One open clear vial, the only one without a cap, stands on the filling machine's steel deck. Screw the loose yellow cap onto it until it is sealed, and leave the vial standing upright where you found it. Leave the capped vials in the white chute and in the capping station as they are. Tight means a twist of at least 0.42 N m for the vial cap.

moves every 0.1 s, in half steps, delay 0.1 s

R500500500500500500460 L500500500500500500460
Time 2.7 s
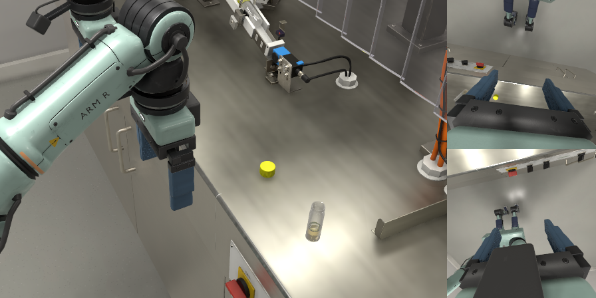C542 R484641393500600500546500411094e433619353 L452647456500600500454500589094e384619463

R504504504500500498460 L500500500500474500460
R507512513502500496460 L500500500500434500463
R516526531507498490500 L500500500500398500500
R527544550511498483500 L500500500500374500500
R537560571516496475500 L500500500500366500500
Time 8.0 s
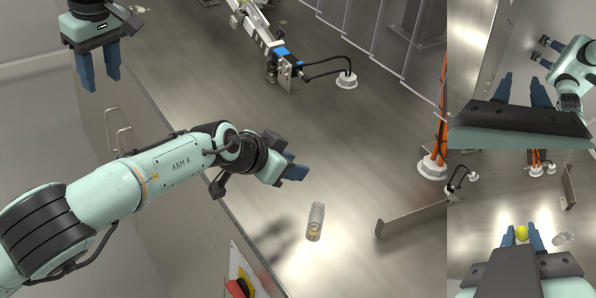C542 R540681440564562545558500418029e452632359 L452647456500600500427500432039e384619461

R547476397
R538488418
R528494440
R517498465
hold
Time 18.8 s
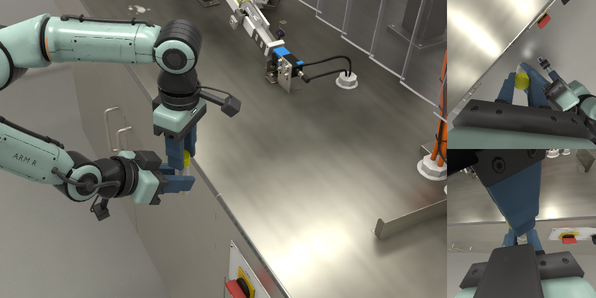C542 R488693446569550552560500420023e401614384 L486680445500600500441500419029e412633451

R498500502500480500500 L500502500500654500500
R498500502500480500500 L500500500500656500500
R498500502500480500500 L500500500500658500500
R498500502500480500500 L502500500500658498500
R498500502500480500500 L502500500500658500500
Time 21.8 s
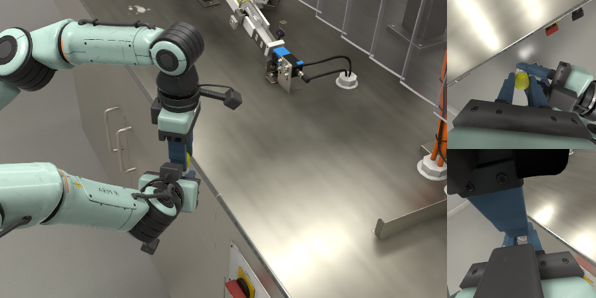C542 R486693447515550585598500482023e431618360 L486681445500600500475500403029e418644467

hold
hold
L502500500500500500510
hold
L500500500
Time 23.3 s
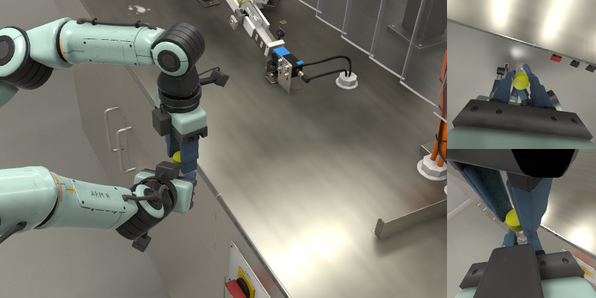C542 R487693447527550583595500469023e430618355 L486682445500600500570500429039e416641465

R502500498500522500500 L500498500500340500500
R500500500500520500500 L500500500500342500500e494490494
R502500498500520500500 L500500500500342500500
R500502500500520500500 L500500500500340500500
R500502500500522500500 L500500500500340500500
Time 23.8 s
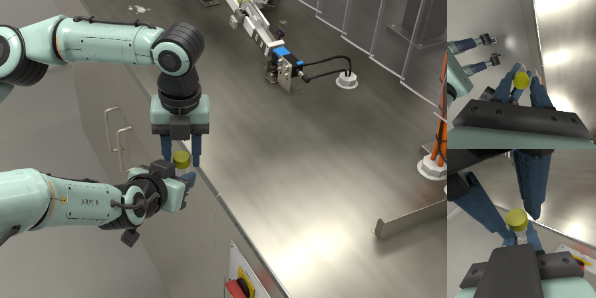C542 R487693447538549578590500456023e429618354 L486682445500600500597500525039e415639463

R500502498498522500500 L498498500500340500500
R500500498498522502500e487494511 L500500500500342500500
R502502498498522502500 L500500500500340500500
R502502498500522500500 L500500500500340500500
R502502498500522500500e474490528 L500500500500340500500
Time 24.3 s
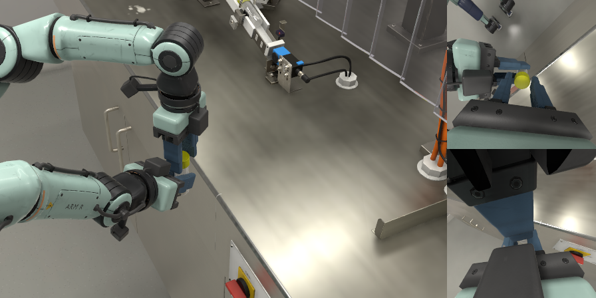C542 R487693447548550572583500444023e426616357 L486682445500600500527500596039e414637460

R502500498500522500500 L500500500500342500500
R502500498500522500500 L500498500500342500500
R502498498500522500500 L500498500500342500500
R502498498500522500500 L500498500500340500500
R502498498500522500500 L500500500500340500500
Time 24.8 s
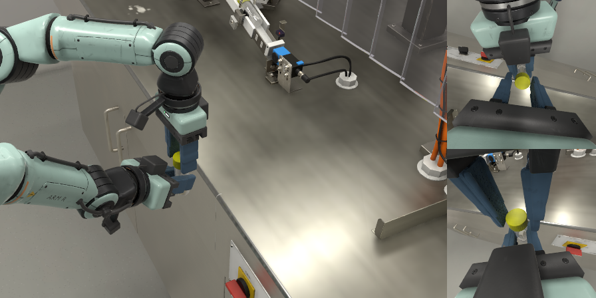C542 R487693447558550564574500433023e420614364 L486681445500600500431500572039e413635457

R502500498500520500500 L500500500500340500500
R502500498500520498500 L500500500500340500500e497494490
R500500498500520498500 L500500500500340500500
R500500500500522498500 L500500500500340500500
R500498500500520500500 L500500500500348500500
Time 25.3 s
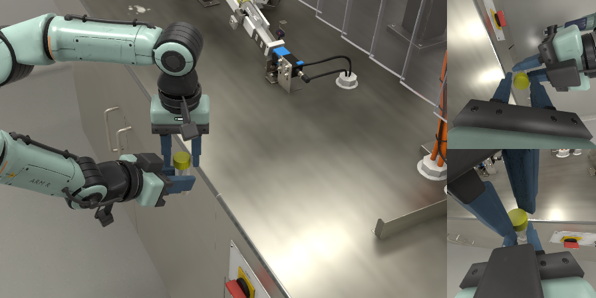C542 R488693446567550556564500423023e411613374 L486681445500600500403500476039e413634454

R500498500500516500500 L500500500500388500500
hold
L500500500500470500500
L500500500500490500461
hold
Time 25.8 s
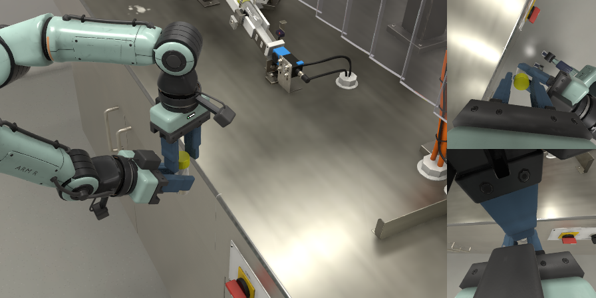C542 R488693446571550550557500418023e405613379 L486681445500600500433500426039e412633453

hold
hold
R500500500500498500500 L500500500500508500500
R500500500500492500500 L500500500500544500500
R500500500500484500500 L500500500500588500500
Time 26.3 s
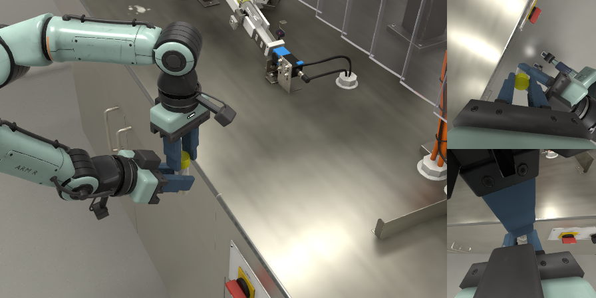C542 R487693446571550550558500418023e406613378 L486681445500600500432500426029e412633453

R500502500500478500500 L500502500500624500500
R500502502500474500500 L500502500500642500500
R498500502500474500500 L500502500500648500500
R498500502500474500500 L500500502500652498500
R498500502500472500500 L500500500500652498500
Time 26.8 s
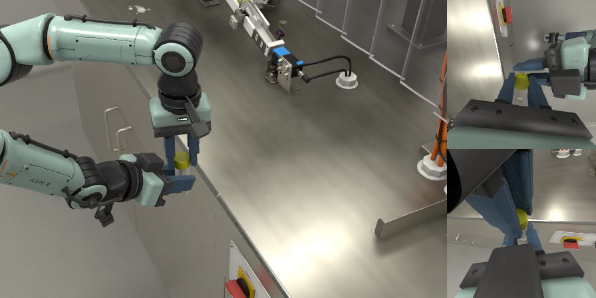C542 R487693447563550559569500427023e417613367 L486682445500600500400500498029e413634455

R498500502502472500500 L502500500500654498500
R498500502502472500500 L502500500500654500500
R496500502502472502500 L502500500500654500500
R496500502500472500500 L502498498500654500500e507514519
R496498500500472500500 L502498498498652500500
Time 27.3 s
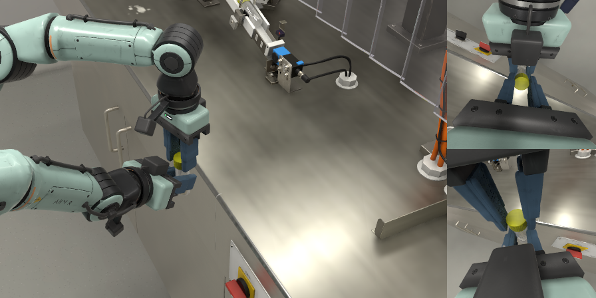C542 R487693447551550570581500441023e427617356 L486682445500600500444499583029e413635458

R496498500500474500500 L502498498498652500500
R496498502500474500500 L502498498498652500500
R496500502502474498500 L502500498498654500500
R496500502502472498500 L502502498498654500500
R496502504500472500500 L500502498498654500500
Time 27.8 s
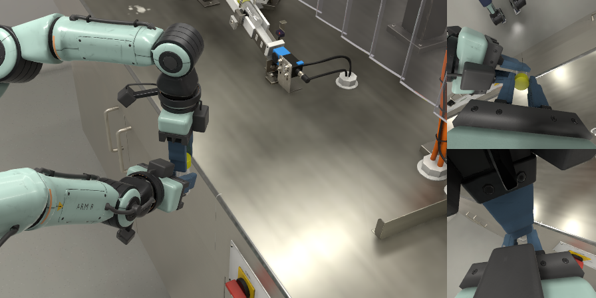C542 R487693447539550578590500455023e430618353 L486682445500600500540500592029e414638461

R494502504500470500500 L500502498500654500500
R494502504500472500500 L500502498500654500500
R496502502500472500500 L500502496500654502500
R496502502500472500500 L500502496500654502500
R496502502500472500500 L500500496498646502500
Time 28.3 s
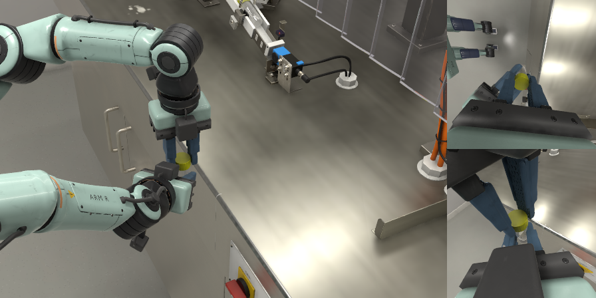C542 R486693447524550584596500472023e431618356 L486682445501600501599499516029e415639463

L500500498498608502500
R498502504498488500500 L500500498498566502500
hold
R498500502
L498500498500504500500
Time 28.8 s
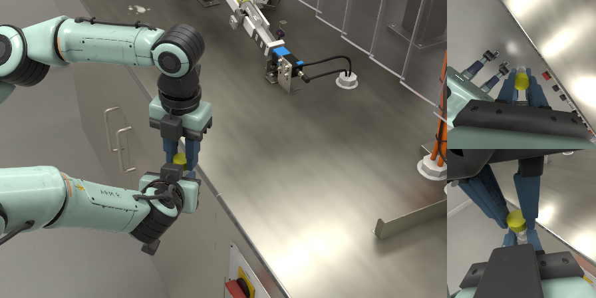C542 R486693447515550585598500482023e432618358 L486682445500600500592500460029e416641464

hold
L498500498
hold
L500500498500504500500
L500500498500516500500
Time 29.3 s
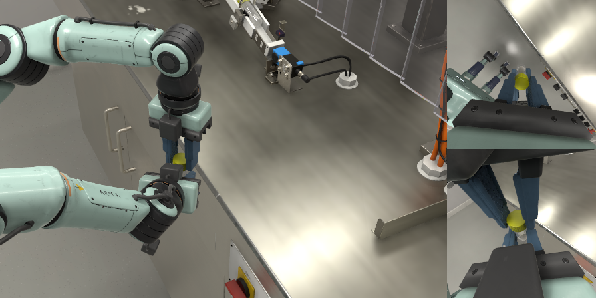C542 R486693447515550585598500482023e432618358 L486682445500600500591500459029e415640465

L500500498500532500500
L500500498500544500500
L500500498500552502500e506512506
L500500498500556502500
L500500498500558502500
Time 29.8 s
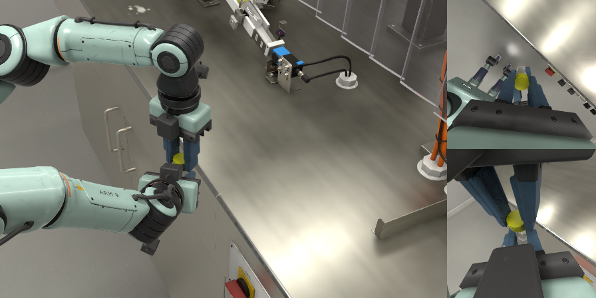C542 R486693447516550585598500481023e431618358 L486682445500600500581500441029e416641465

L498500498500558500500
L498500498500558500500
L500500500500558500500
L500500500500558500500
L500500500500558500500
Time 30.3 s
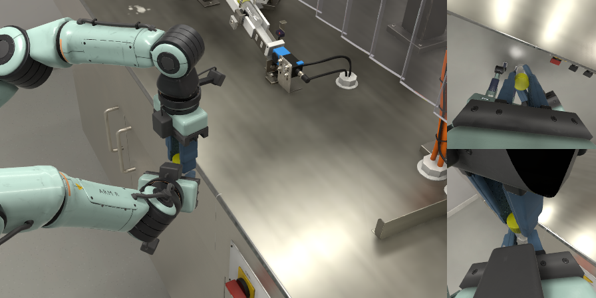C542 R486693447516550585598500482025e431618358 L486682445500600500555500416029e417642466

L498500498498558500500
L498500498498556500500
L500500496498556502500
L500498496498556502500
L498498496498556502500
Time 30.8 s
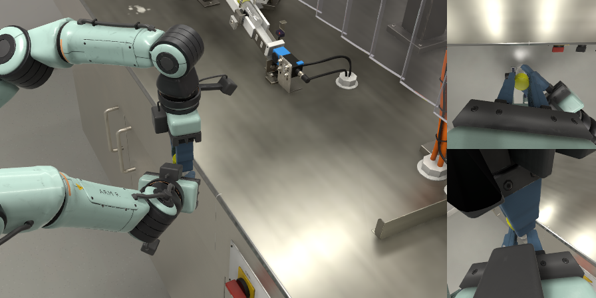C542 R486693447516550585598500482024e431618358 L486682445501600501522501402029e417643467

L498498496498558502500
L498500498498558500500
L500500498498558500500
R500502502 L500500498498554500500
L500498500498540500500
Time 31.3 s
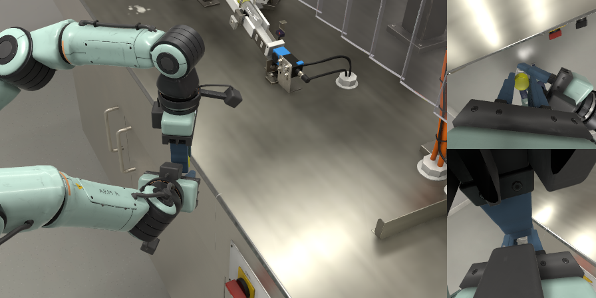C542 R486693447516550585598500482025e431618358 L486682445500600501486500401029e417644467

hold
hold
hold
hold
hold
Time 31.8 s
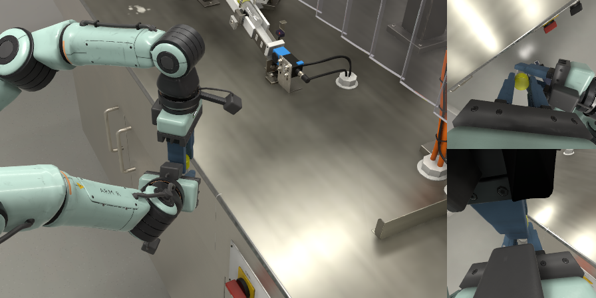C542 R486693447515550585598500482024e432618359 L486682445500600500473500404029e417644467

hold
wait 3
R500500500500486500500
R498500500500474500500
R496500500500462500500
R496502498500460502500 L500498500
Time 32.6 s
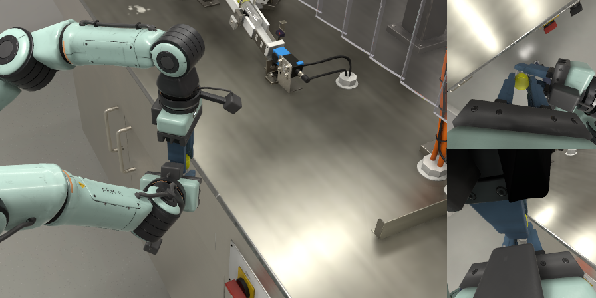C542 R486693448510550586599499489024e432619362 L486682445500600500473500404029e417644467

R496502498500468502500
hold
hold
hold
hold
